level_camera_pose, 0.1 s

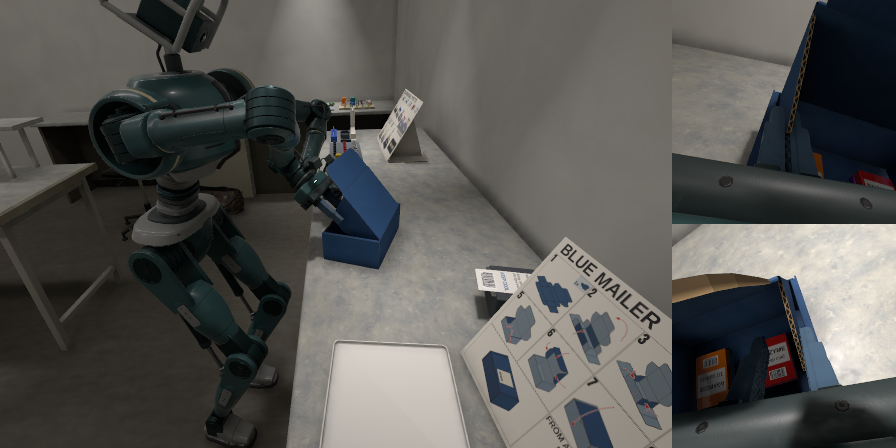R -1 422 833, 72 64 -29, -44 8 -89, 30. L 75 443 1007, 95 13 -29, -29 -7 -96, 2. Base. Camera 551, -2 47 88, 100 4 0
R500606458572564471456508411030 L519611502595513471471493404002 B500500500

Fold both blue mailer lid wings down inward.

R495601459571564471457508410030 L519612502595514471471494404000
